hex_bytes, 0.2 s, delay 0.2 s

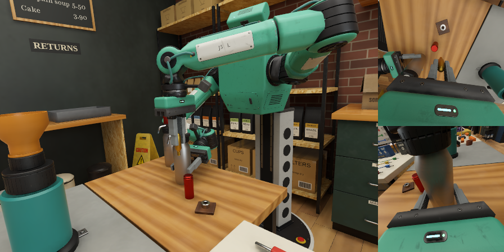R -42 269 682, -53 25 -81, -84 0 55, 60. L -39 139 560, 0 100 0, -66 0 -75, 16. Base. Camera 323, -1 18 98, 100 6 0

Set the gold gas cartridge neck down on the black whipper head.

8008008008008008008F96A56366DD800805516FFF800800800
